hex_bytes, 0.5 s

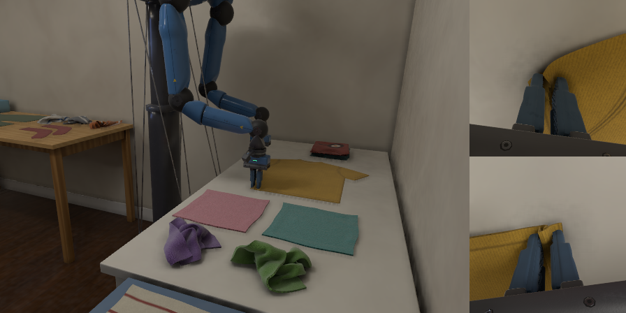R 96 473 1237, 0 100 0, -93 0 36, 13. L 137 473 1602, 0 100 0, 93 0 -36, 13. Base. Camera 1287, 1 28 96, 100 -2 0

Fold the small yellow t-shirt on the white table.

7FC8017F481A805800EC37FC7F5800800800800EC2800800800
